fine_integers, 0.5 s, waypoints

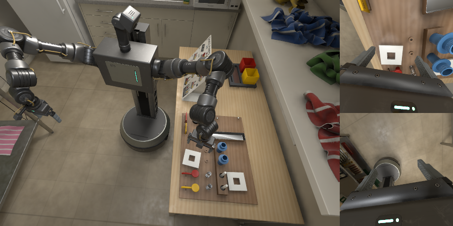R 511 -302 153, 0 0 -100, 0 -100 0, 110. L 457 533 106, -1 0 -100, 22 97 0, 110. Base. Camera 827 438 949, -54 -11 -84, -23 97 2
51060,-30190,15346,31407,-9,15,11000,45747,53288,10553,-3510,-31148,-30,10959,0,0,0

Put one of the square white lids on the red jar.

51191,-30208,15304,31426,-10,-21,11000,50424,51154,6970,-492,-31434,-29,10959,27,-3,-15
